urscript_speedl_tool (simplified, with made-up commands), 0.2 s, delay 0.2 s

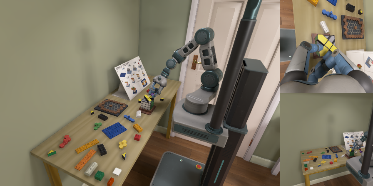R 110 580 1074, -49 84 -24, -36 5 93, 34, tips 0 -27 157, -23 0 97, 0 26 157, 14 0 131. Base. Camera 701, 2 47 88, 100 -4 0

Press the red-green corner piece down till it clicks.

speedl(in_tool([-0.007, 0.034, 0.023, 0.04, 0.02, 0.03]), a=5)
rq_move(201)
set_thumb([0.000, 0.000, 0.000])
set_index([0.000, 0.000, 0.000])
set_middle([0.000, 0.000, 0.000])
set_ring([0.000, 0.000, 0.000])
set_base([0.000, 0.000, 0.00])
